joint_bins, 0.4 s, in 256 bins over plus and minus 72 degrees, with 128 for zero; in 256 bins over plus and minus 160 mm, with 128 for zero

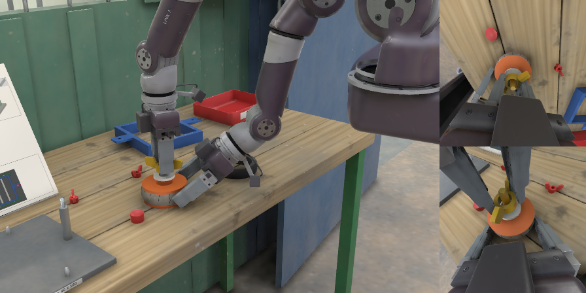R joints -35 54 67 45 0 -37 0, 485 111 821, 64 45 -62, 58 -82 0, 92. L joints -7 48 39 61 0 32 61, 511 131 881, 1 0 -100, 80 -60 1, 33. Torso joints 810. Base. Camera -71 905 1312, 46 -80 -38, -87 -50 -1

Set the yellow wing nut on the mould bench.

128 124 129 131 128 128 128 255 128 121 131 129 128 131 129 62 125 128 128 128
